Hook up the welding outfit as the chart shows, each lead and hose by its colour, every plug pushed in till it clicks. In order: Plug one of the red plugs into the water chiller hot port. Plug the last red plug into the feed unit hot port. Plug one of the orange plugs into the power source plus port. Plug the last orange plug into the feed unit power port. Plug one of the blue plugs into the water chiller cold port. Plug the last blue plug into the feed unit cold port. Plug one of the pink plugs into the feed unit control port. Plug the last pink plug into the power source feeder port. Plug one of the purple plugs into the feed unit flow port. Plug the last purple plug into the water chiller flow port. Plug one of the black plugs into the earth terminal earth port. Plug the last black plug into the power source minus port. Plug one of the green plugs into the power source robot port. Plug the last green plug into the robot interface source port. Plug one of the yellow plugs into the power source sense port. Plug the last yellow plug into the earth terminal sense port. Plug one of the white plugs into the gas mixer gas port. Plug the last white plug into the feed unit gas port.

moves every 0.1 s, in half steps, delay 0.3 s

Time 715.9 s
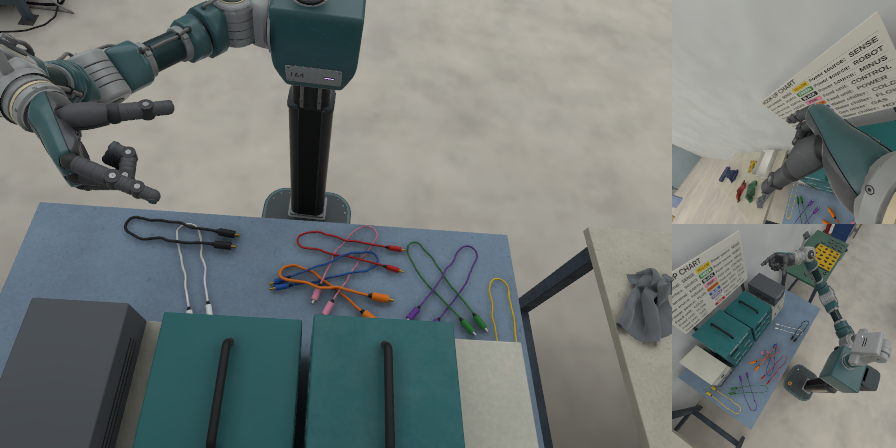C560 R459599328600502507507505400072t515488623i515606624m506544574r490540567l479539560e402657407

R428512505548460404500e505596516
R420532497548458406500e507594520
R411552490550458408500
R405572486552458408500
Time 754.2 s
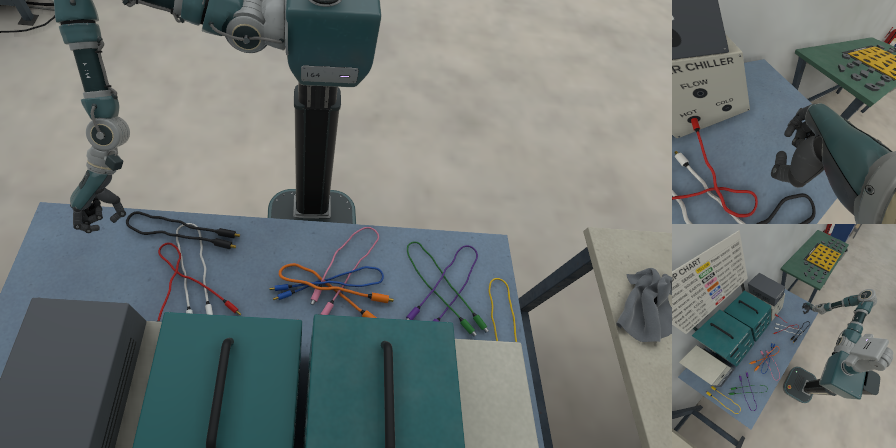C560 R395738370527589464421500439014t517526606i517567608m506543575r490540566l479539560e394635456

B494527552
B496520538
B498511522
hold
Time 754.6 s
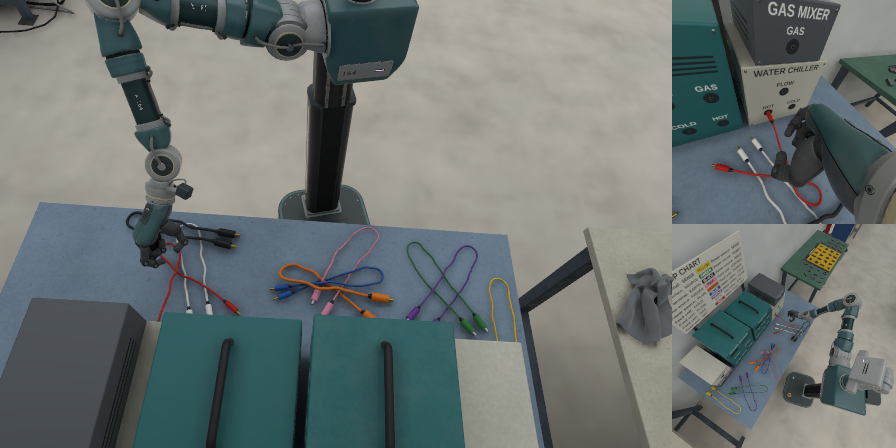C560 R433738354534589470434500425014t517526606i517567608m506543575r490540566l479539560e415635439

hold
hold
hold
R508494504500500500500
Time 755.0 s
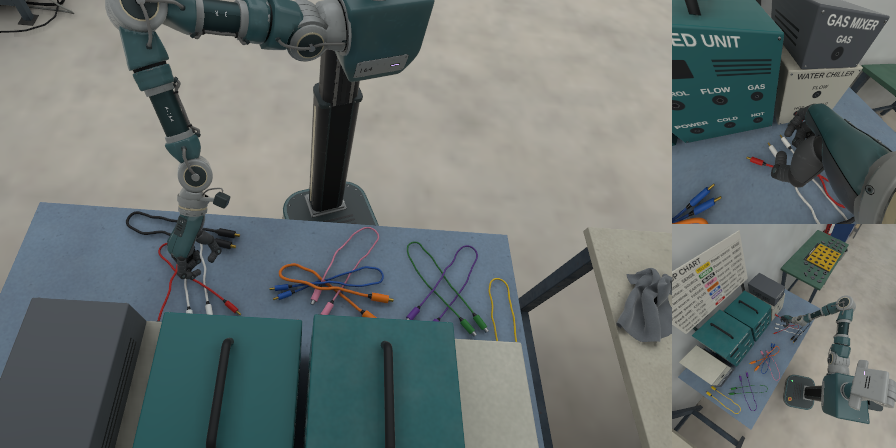C560 R444738351535589472438500421014t517526606i517567608m506543575r490540566l479539560e419636436

hold
hold
hold
R504520500
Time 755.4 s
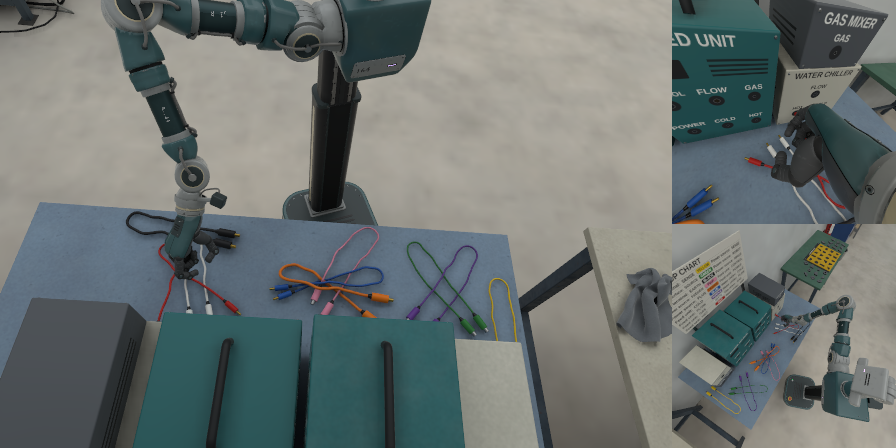C560 R444738351535589472438500421014t517526606i517567608m506543575r490540566l479539560e419635436

R508542496
R510564494
R510572492
R514576490
